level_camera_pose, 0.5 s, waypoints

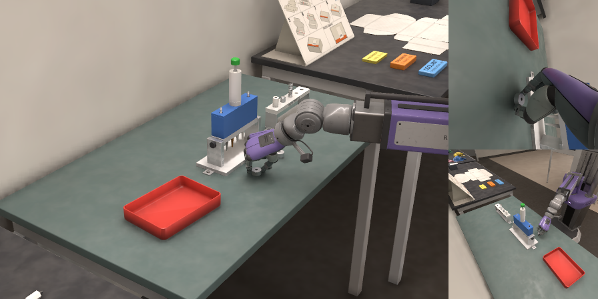R 83 807 1423, -6 88 47, -99 0 -13, 4, tips 15 31 121, 16 66 123, 7 32 70, -8 29 65, -16 31 56. Base. Camera 824, 0 47 89, 100 0 0
R521702606494588547401500487004t500500500i500500500m500500500r500500500l500500500 B500500500

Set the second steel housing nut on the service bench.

R521702606494588547401500487005t500499500i500501500l499500500
